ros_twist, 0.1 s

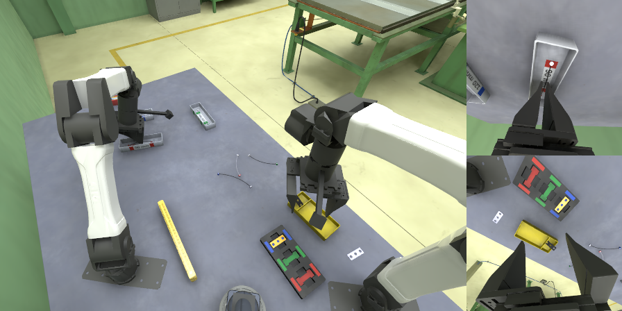R 203 -135 138, -2 -1 -100, 2 100 -1, 75. L 478 413 24, -11 29 -95, -93 -36 0, 8. Camera -83 9 642, 65 8 -76, 12 -99 0

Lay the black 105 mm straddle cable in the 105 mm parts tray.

right_twist: {linear: {x: 0.000, y: 0.000, z: 0.000}, angular: {x: 0.00, y: 0.00, z: 0.00}}
right_gripper: {position: 0.075}
left_twist: {linear: {x: 0.002, y: 0.000, z: 0.071}, angular: {x: 0.00, y: 0.00, z: 0.00}}
left_gripper: {position: 0.009}
